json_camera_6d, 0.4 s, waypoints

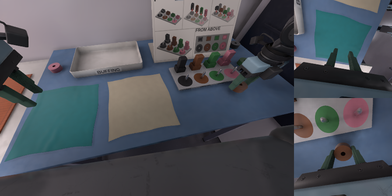R 368 -52 417, -1 55 84, 97 -20 13, 51. L -299 -6 271, 0 55 84, 18 82 -54, 34. Base. Camera 363, 0 -55 -84
{"right": {"position": [0.368, -0.052, 0.417], "rotation": [-0.236, -0.815, 0.529, 0.972, -0.195, 0.133], "gripper": 0.051}, "left": {"position": [-0.299, -0.006, 0.271], "rotation": [0.983, -0.150, 0.102, 0.181, 0.823, -0.538], "gripper": 0.034}, "base": [0.000, 0.000, 0.000]}

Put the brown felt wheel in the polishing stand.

{"right": {"position": [0.298, -0.113, 0.397], "rotation": [-0.504, -0.724, 0.471, 0.864, -0.423, 0.275], "gripper": 0.041}, "left": {"position": [-0.298, -0.006, 0.271], "rotation": [0.983, -0.150, 0.102, 0.181, 0.823, -0.539], "gripper": 0.034}, "base": [0.000, 0.000, 0.000]}
